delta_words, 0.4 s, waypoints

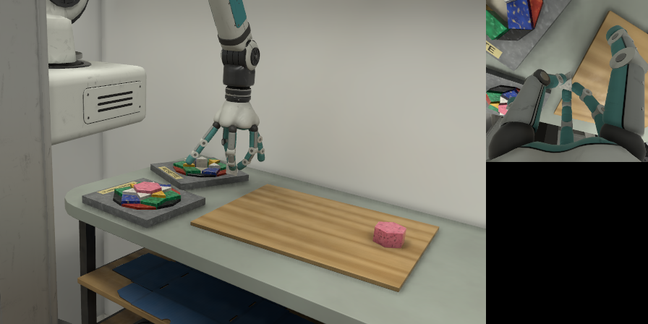R 0 329 1151, 0 100 -1, 45 -1 -89, 14, tips 0 -15 146, 89 -29 145, 10 12 146, -9 12 147, -100 -32 140. Base. Camera 416, 2 27 96, 100 -7 0

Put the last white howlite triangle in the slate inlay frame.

R left 55 away 77 cw 13 close 14t500511494i499500500m492491494r508492494l500500500 B500500500
